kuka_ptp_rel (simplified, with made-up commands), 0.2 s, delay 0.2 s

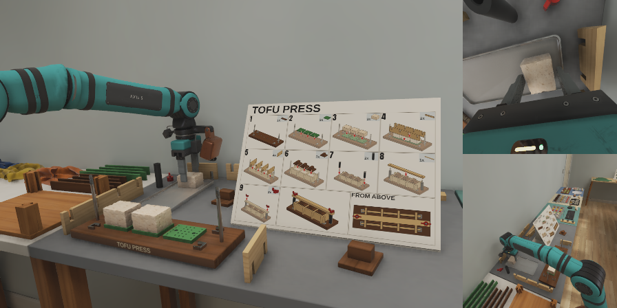R joints -1 19 83 0 78 76, 848 18 890, 0 0 -100, 97 26 0, 63. Base. Camera 126 -773 1185, 75 63 -22, 63 -77 -7

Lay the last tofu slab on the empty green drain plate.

PTP_REL {A1 0.02, A2 0.03, A3 0.12, A4 0.00, A5 -0.15, A6 -0.02}
